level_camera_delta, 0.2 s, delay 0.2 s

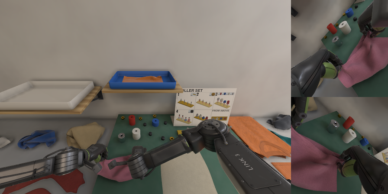R -49 598 293, 0 100 2, -6 -2 100, 0, tips 16 50 119, 19 64 125, 3 64 125, -12 59 122, -28 61 109. L -225 562 280, 1 100 2, -28 2 -96, 0, tips 15 -53 119, 22 -59 126, 4 -56 125, -12 -50 122, -28 -52 109. Base. Head 0 32. Camera 612, 0 52 85, 100 0 0

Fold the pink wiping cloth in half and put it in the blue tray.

R501493499499498500500t504524484i501478492m502487495r500500500l500500500 L500498503t506474482i497525488m501513493r500499500l500499500 B500500500 E501500
